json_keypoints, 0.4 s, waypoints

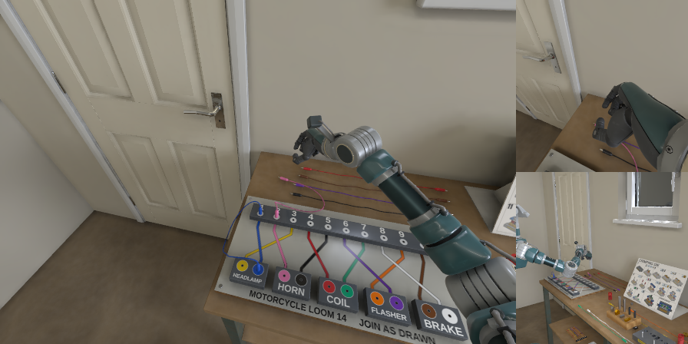R 664 41 1010, 6 60 -80, 99 6 11, 11, tips 17 28 106, 17 66 108, 6 43 74, -10 40 66, -21 39 59. Base. Camera 134 17 1432, 70 18 -69, 24 -97 0
{"arm": {"points": [657.2, -31.3, 1105.4, 648.7, 39.7, 1007.8, 679.5, 41.5, 1011.3], "thumb": [17.0, 28.5, 106.2], "index": [17.4, 65.5, 107.8], "middle": [6.4, 43.4, 74.4], "ring": [-9.8, 39.9, 65.6], "little": [-21.4, 38.6, 59.1]}, "base": [0.0, 0.0, 0.000]}

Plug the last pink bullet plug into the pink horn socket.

{"arm": {"points": [666.1, -24.4, 1090.3, 664.8, 42.3, 989.4, 695.0, 36.4, 989.7], "thumb": [17.0, 28.4, 106.2], "index": [17.4, 65.3, 107.8], "middle": [6.6, 43.6, 74.2], "ring": [-9.9, 39.9, 65.8], "little": [-20.7, 38.7, 58.4]}, "base": [0.0, -0.1, 0.000]}
